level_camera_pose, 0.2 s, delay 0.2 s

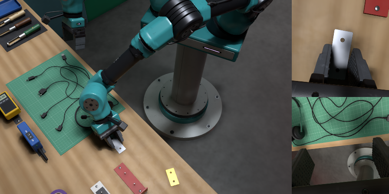R -281 887 854, -8 90 -43, -58 31 75, 94. L -112 1020 494, 33 85 -40, -76 -1 -64, 29. Camera 1039, 0 83 56, 100 0 0
R430722463492590457442531575094 L472755374533585460424499436029

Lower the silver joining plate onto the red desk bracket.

L474746372533585459424499436000
